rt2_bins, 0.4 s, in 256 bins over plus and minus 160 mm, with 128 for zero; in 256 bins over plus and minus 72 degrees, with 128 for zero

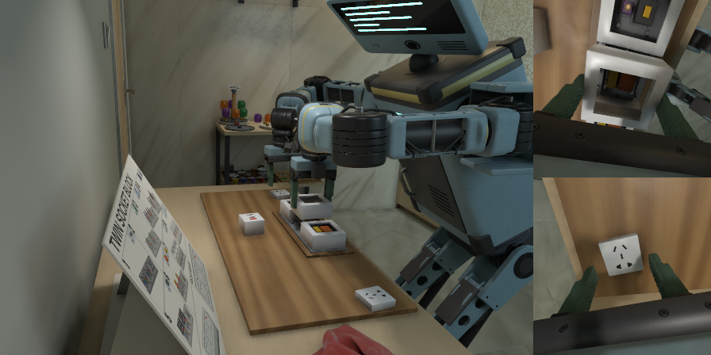R 407 -298 66, 0 0 -100, 97 22 0, 66. L 386 -3 96, 0 0 -100, -99 -11 0, 85. Base. Camera 686 1006 460, -17 -95 -28, -99 16 3

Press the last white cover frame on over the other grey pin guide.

0 128 128 128 128 128 128 102 128 128 126 128 128 127 71 128 128 128
